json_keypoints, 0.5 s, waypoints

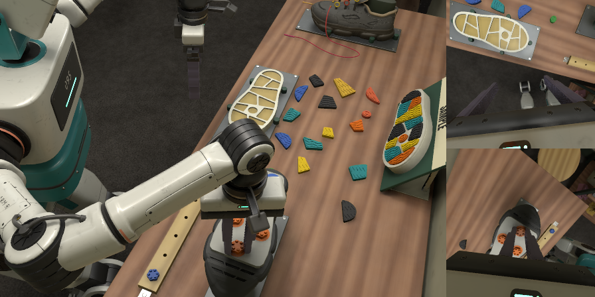R 509 -353 192, 0 0 -100, -100 -5 0, 24. L 418 137 185, 0 0 -100, 0 -100 0, 128. Base. Camera 463 -767 897, 2 68 -74, 100 -1 2
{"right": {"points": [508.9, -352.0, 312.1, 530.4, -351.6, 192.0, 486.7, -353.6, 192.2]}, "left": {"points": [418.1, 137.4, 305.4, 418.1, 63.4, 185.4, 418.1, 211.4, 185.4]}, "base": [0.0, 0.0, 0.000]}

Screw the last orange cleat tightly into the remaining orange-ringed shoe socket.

{"right": {"points": [510.0, -352.7, 312.0, 516.7, -368.4, 192.0, 502.0, -337.8, 192.0]}, "left": {"points": [418.6, 137.2, 306.1, 418.5, 63.2, 186.1, 418.6, 211.2, 186.1]}, "base": [-0.6, 0.0, 0.000]}
